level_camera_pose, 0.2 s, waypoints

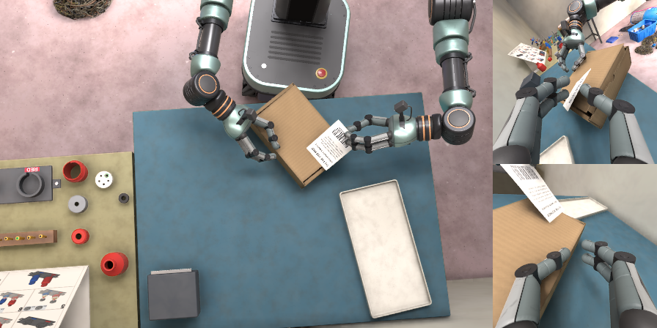R 63 1210 222, 73 39 -56, -47 -29 -83, 16, tips 0 -15 144, 12 18 147, -12 18 146. L 251 1143 248, -95 31 -1, 19 58 79, 15, tips 0 16 145, 12 -15 146, -12 -16 146. Base. Camera 2161, 0 99 15, 100 0 0
R516803306573539444453471417016t500500500i500500500m500500500 L563786312405531499519558579015t500500500i500500500m500500500 B500500500

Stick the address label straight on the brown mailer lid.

R515805306573541445453471417028t500488503i500499501 L562786312405532499519558579016t500501501
